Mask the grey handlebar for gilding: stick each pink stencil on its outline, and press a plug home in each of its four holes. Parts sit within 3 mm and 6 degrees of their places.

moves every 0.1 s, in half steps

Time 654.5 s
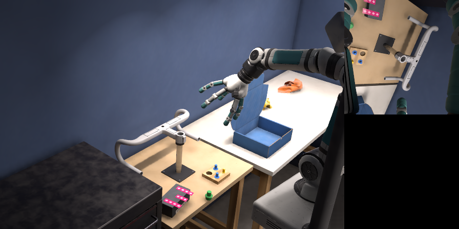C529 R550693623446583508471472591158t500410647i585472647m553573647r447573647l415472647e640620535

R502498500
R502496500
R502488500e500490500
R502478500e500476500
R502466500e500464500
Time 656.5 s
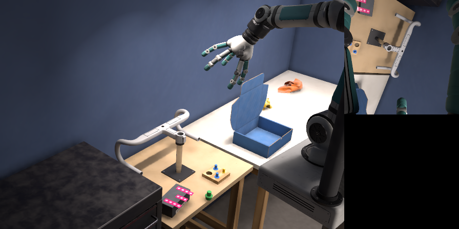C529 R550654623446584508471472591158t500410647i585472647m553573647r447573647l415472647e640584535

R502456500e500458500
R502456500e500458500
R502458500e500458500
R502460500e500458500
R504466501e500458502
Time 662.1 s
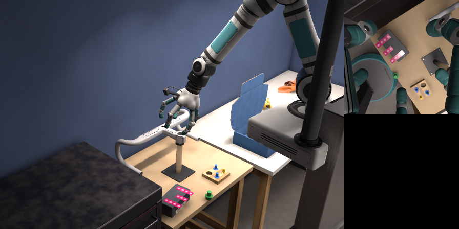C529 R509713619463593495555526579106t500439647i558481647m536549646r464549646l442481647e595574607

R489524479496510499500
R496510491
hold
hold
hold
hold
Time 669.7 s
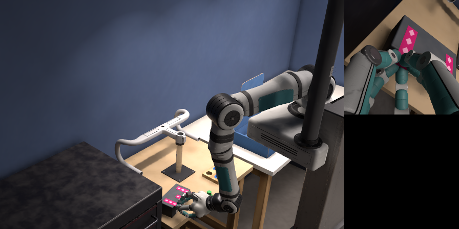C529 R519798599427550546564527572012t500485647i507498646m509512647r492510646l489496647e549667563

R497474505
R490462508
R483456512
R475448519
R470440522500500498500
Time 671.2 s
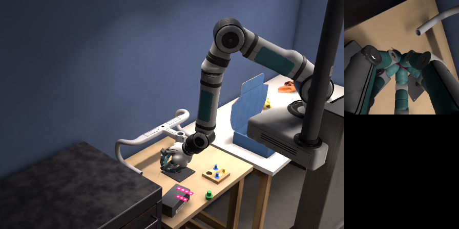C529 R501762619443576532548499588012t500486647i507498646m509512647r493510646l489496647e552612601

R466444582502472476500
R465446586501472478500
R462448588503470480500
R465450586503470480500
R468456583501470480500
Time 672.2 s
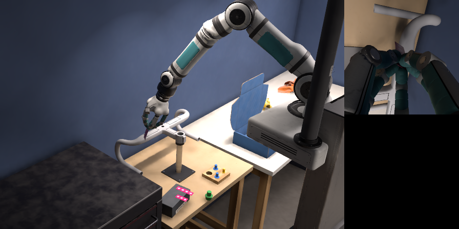C529 R482738664466594507487488598012t500486647i507498646m509512647r493510646l489496647e565604629

R483484553496468483500
R487490546494468482500
R491498537492468484500
R495504530489470485500
R499508520489474487500
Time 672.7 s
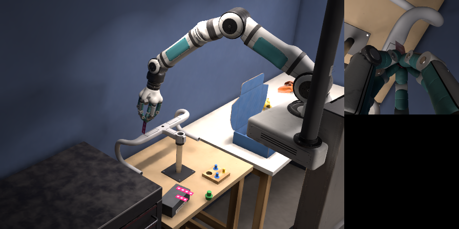C529 R478737675482598493458499591012t500486647i507498646m509512647r493510646l489496647e561616638

R502510511492480490500
R503506503496488493500
hold
hold
hold
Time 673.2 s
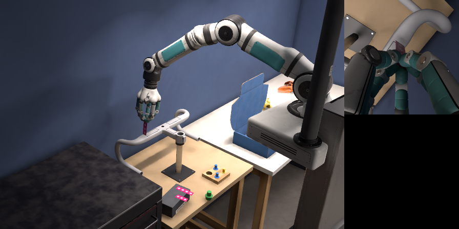C529 R478739676489599487449506586012t500486647i507498646m509512647r493510646l489496647e559622640

R512508509504502499500
R520518519507500496500
R527522525508500492500
R527522525511502490500
R525524523513500489500
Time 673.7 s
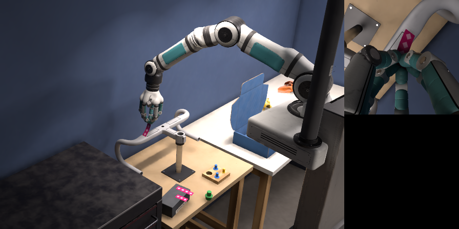C529 R483744681494600493450503586012t500486647i507498646m509512647r493510646l489496647e559624641

R522526518518500486500
R517526514521500482500
R512524509521500480500
R509522506521500482500
R507522506520500484500
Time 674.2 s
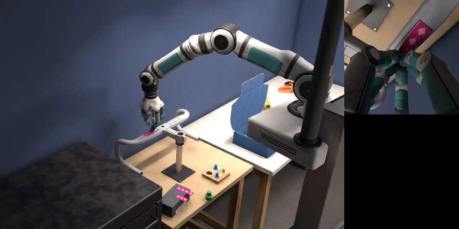C529 R487751686510599511449496586012t500486647i507498646m509512647r493510646l489496647e555631638

R507520504518500484500
R506518501516500485500
R506518501513500489500
R506514501513500491500
R504506501
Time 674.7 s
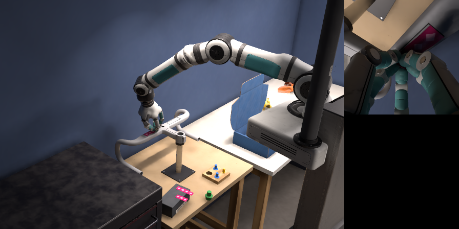C529 R488756687521595523449490585012t500486647i507498646m509511647r493510646l489496647e551639635

R504500499502500499500
hold
hold
hold
hold
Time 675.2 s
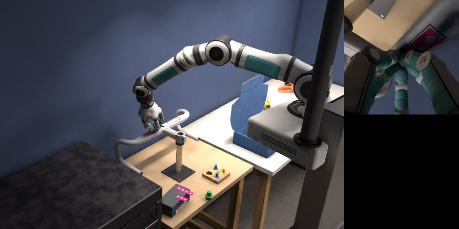C529 R488757687522594526448489585012t500486647i507498646m509512647r493510646l489497647e550640635

hold
hold
R504498499
hold
hold
R504502499
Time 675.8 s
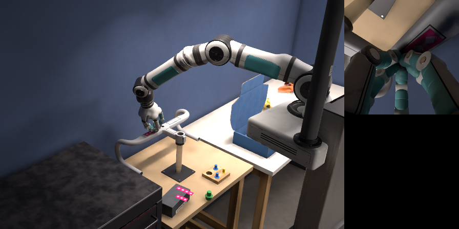C529 R488757687522594526448489585012t500486646i507498646m509512647r493510646l489497647e551640635

R504506499
R504506499
R504508499t500501500m500499499
Rm500499500r500499500l501500500
Rt500499500m501500500r500501500l499500500
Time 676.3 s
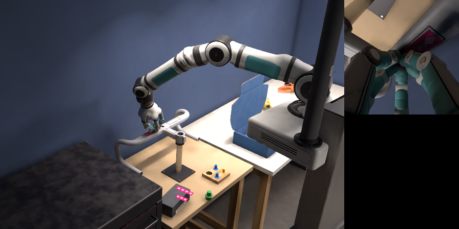C529 R488757687522594526448489585011t500486647i507498646m508512646r492511646l489497647e550640635

R506506501i501500500m501501500
R508504502t500498500i502499500r499501500l499499500
R509504504t500498500m502502501r499501500l498499500
R509502504t500495500i504499500m503504501r498503500l496498500
R509500504t500491501i509497501m506508501r496505500l490496500
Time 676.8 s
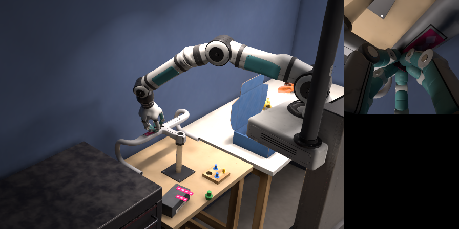C529 R488757687522594526448489585015t500484646i509497645m508512645r491512646l488497646e551640635

R509500504t500487500i514495501m509512501r494508500l485494500
R509498504t500488501i520494502m512516502r493510501l481492500
R512496503t500492500i524493503m508510501r494509501l480491500
R510496502t500498500i523494503m502503500r496505500l487494501
R506498501i520494504m499499500l499500501
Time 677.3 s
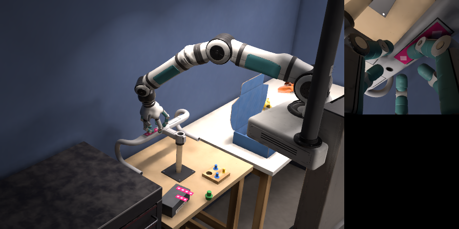C529 R490756689522594526448489585045t500469647i525492643m519526647r483524647l466488646e551639636

R506500501i517495504r499501500l504502501
R504500501i515495505l505502501
R504494499i514495505
R502486499i513496506
R502478499
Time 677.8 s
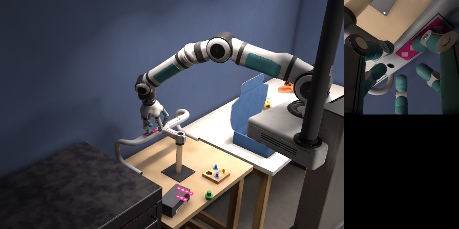C529 R490754689522594525448489585044t500470646i536488647m518525646r482524647l471491647e552637636

R502474499i507498504
Ri498501501
R504492499i490503498
Ri489503497
Ri491503498
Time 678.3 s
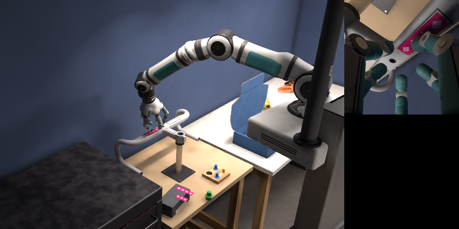C529 R490752688522594525448489585044t500470646i532490647m518525646r482524647l471491647e552635635

R505498503
R517500516i498501499
R528502529500500498500
R528504529
R520510519
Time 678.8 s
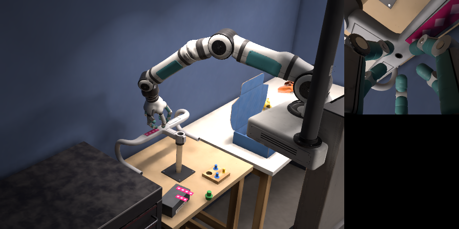C529 R494753694523594526448490585044t500470646i528491646m518525646r482524647l471491647e553635638

R512514509
R506514501
R502512500
R502508499
R504498499
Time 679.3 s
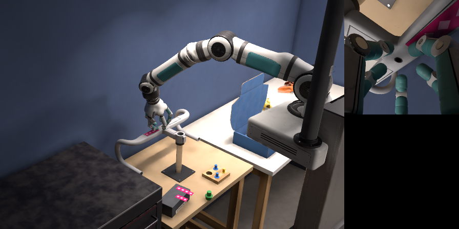C529 R494756694523594526448489585044t500470646i526492645m518525646r482524647l471491647e553637639

R501490496i503499502
R491486486
R481488475
R479496474i499500500
R482504479i499500500
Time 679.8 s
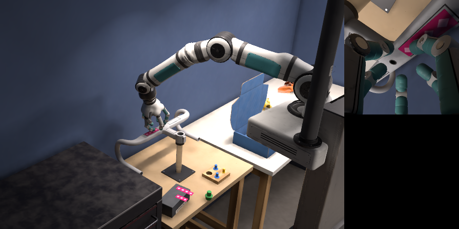C529 R490754690523594526448490585044t500470646i529491647m518525646r482524647l471491647e552637637

R491508487
R499512494
R502512499i501500500
R504512499
R506510501i505499502
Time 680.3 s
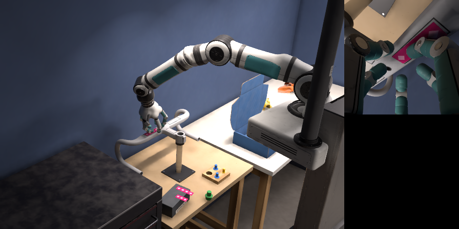C529 R489756688523594526448489585044t500470646i523492644m518525646r482524647l471491647e551640636

Ri507499503
Ri508498504
Ri510498505
Ri511498505
R508508502i512498505
R506512501i513498506
R506518501i514497506
Ri516497506
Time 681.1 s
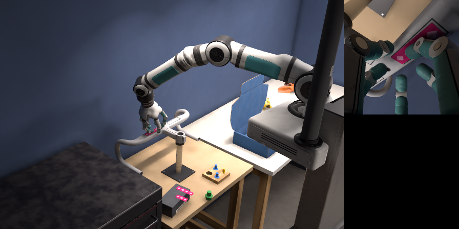C529 R488756688522594525448489585044t500470646i522491644m518525646r482524647l471491647e551641636

Ri518497507
R510516502i520497508
Ri522497508
R508510500i523497508
R507504498i525497508
R500502492i526496508
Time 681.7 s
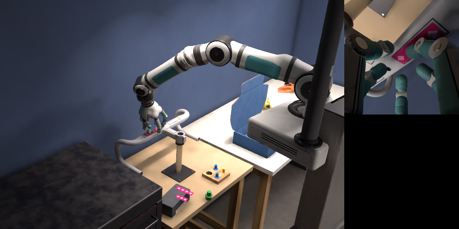C529 R488756688523594525448490585044t500470646i523492645m518525646r482524647l471491647e551640636

R493502486i526495507
R486502480i527495507
R487504478i526494506
R489506479i525493506
R490504483i525492505
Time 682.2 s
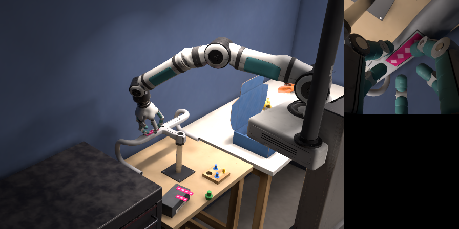C529 R484755684523594526448489585044t500470646i528493647m518525646r482524647l471491647e549642633

R493494486
R498484489i524492504
R501474494i520493503
R505470497i508496501
R504474499i492501499
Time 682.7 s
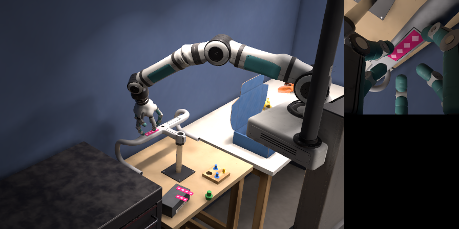C529 R483751682523594526448490585044t500470646i550486651m518525646r482524647l471491647e549638632

Ri482504497
Ri482505496
Ri487503497
R504498499500500502500t500501500i493502498m499499500r501499500l502501500
R505494497499504512500t500505500i493502499m497496500r503496500l505502500
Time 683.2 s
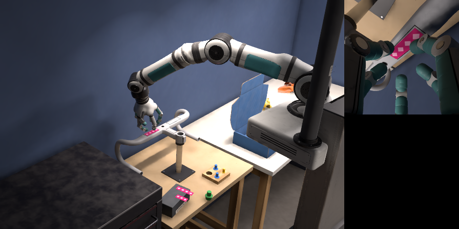C529 R483749682523594526448489585044t500470646i530490647m518524646r482524647l472491647e550637632

R509490496497510522500i494502499l505502500
R517494488495514528500t500505500i494502500m497496500r503496500l506502500
R524502479493518529500t500504500i495502500m497496500r503496500
R530510470492520531500t500501500i498501499m499499499r501498499l502501499
R536518463492522531500t500501500i498500500m500499500r501499500l501500500
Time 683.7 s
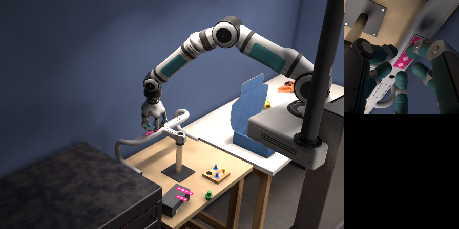C529 R487750677500598519466482592031t500477647i522493646m514519646r487518646l478493647e555621632

R542526455491526529500i498500499m499499499r501498499l502501499
R545532451490526524500r501499500
R548536448490528522500t500501500i499500500m499499500l501500500
R551540442490530522500i499501500l501500500
R554542439490530522500i500500501m500500501l499499501
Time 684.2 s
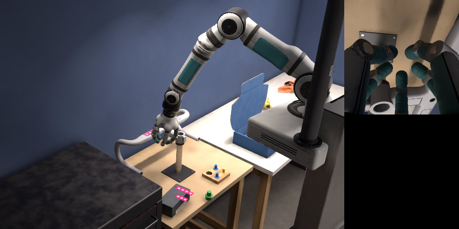C529 R499760662482597513496486599028t500478647i520493646m513518646r487517646l480494646e559613631

R556542439491530518500l499500500
R542532453493522513500m500499500
R526520467494514509500
R520514478497510505500
R521514480497508503500
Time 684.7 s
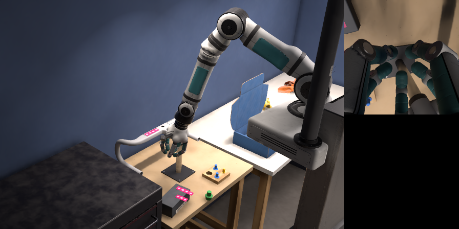C529 R507768652474596512514492599028t500478647i521493647m513518646r487517646l479494646e559613630

R521514480499510504500
R522514478499510506500
R528518470499514506500
R543534451498524510500
R559546434496530516500
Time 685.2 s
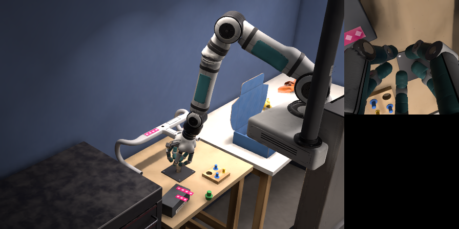C529 R515775643470594514530495595028t500478647i521493647m513518646r487517646l479494646e556615627

R567552426498532518500
R565552425500532518500
R565552427502532519500
R562548433503530521500
R556544439506528526500
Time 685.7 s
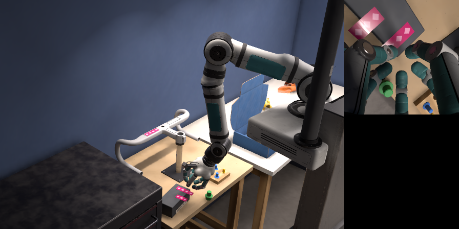C529 R530787626460589524554502584028t500478647i521493647m513518646r487517646l479494646e546630613

R545540449507524529500
R536534461509520531500
R525528473508516535500
R517522481506514536500
R509516490504512534500
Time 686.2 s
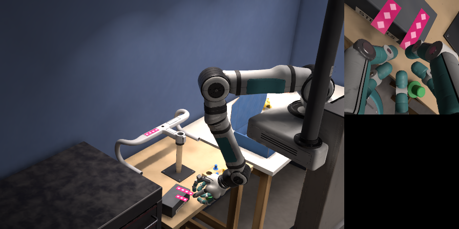C529 R538796616440570539567517572028t500478647i521493647m513518646r487517646l479494646e541655590

R503510497504510528500
R502506500504508519500
R501502502502504511500
hold
R500500500
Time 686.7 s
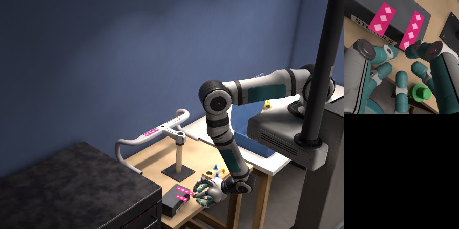C529 R538797617434562543568524569028t500478647i521493647m513518646r487517646l479494646e542664584

hold
R497500503
R485502513502498500500
R473504518
R475502519
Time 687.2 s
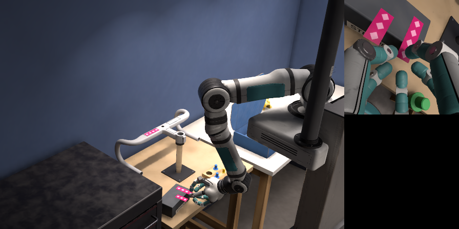C529 R534798619433561543567524570028t500478647i521493647m513518646r487517646l479494646e542664588

R480500514
hold
hold
Rt500501500i498501499m499500500l501500500
Rt500504500i495502499m497497500r502497500l504501500
Rt500505500i495502500
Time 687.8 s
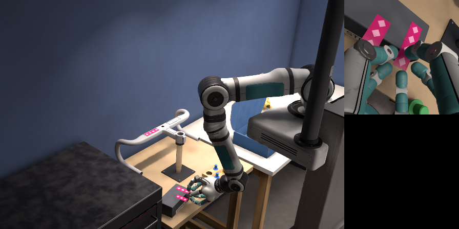C529 R532798620434561543567524570026t500479647i519494646m512517646r488517646l480494646e541664591

Rt500505500i496502500m497496500r503496500l505501500
R502498500t500505500i496502500m497496500r503496500l505501500
Rt500505500i495502500m497496500r503496500l505501500
Rt500503500i495501500m497496500r503496500l505502500
Rt500499500i495501500m500500499r500499500l501500500
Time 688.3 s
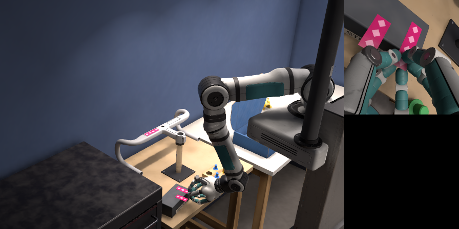C529 R532798620434561543567524570015t500485647i513496647m509513647r491513647l485495647e541663591

Ri494501499m500500499r500500499
Ri495502500
Ri494502502
Rt500502499i495502501m499499499r501499499l503501498
Ri499500497
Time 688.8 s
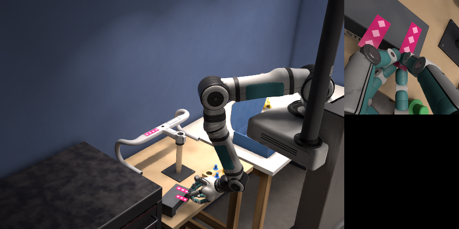C529 R532798620433561543567524570016t500484647i506498649m509513647r491512646l486495647e541663591

Rl503501499
hold
Ri501500500
Ri501500500
hold
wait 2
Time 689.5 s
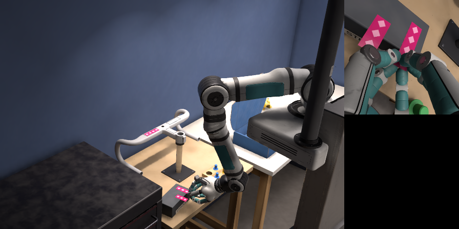C529 R532798620433561543567524570015t500485647i507498646m509513646r492512646l487496647e541664591

R502500500
hold
hold
R500486502
R495472505
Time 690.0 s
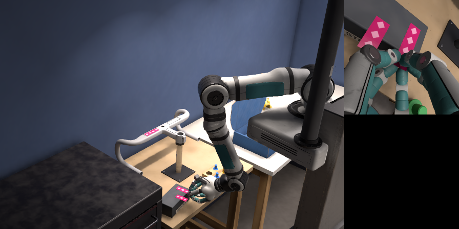C529 R532797620434561543567524570014t500485646i507498646m509513646r492512646l487496647e541663591

R487460509i499500500
R482452514
R475440519
R468434521500500498500
R471434520502496490500
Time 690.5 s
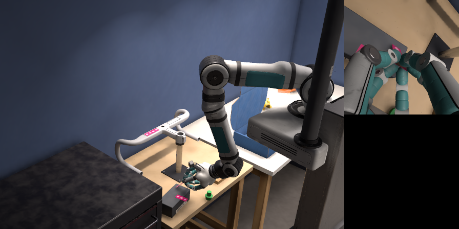C529 R525782625434562543567522571014t500485646i507498646m509513646r492512646l488496646e541647598

R477440519502490482500
R480444522504484474500
R481448528506480468500
R480448538506478468500
R479446546504478468500
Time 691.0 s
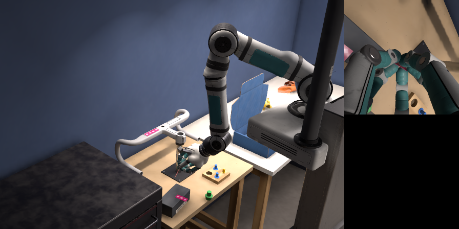C529 R519768633446576536558503582014t500485646i507498646m509513646r492512646l488496646e548621609

R480444557503476470500
R478440567503474472500
R477440577503474472500
R476440583502472474500
R476442589502470476500
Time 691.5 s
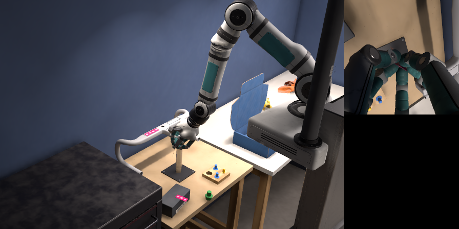C529 R512753652459588526534488593014t500485646i507498646m509513646r492512646l488496646e564602623

R479444596501468478500
R480448598501468480500
R482452601501468480500
R482456601498466481500
R486462600496466483500
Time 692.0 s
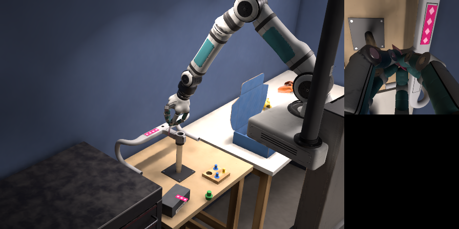C529 R506740679470594515501485599014t500485646i507498646m509513646r492512646l488496646e573598635

R490470594494466482500
R491476588494466484500
R493482581493464486500
R495490571491464487500
R499500557488466489500
